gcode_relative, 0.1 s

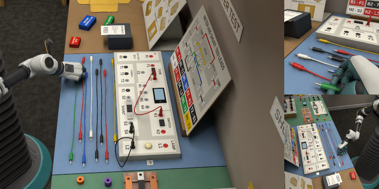R 334 -341 11, 39 36 -85, 71 -71 3, 0, tips 18 35 106, 19 56 108, 7 44 65, -9 41 58, -21 41 52. Base. Camera -481 -1370 1131, 56 45 -69, 65 -76 3

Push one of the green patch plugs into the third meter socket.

G91 G1 X-0.9 Y0.1 Z4.0 A0.0 B0.0 C0.0 S0.2
M100 (middle) 0.0 1.0 -0.7
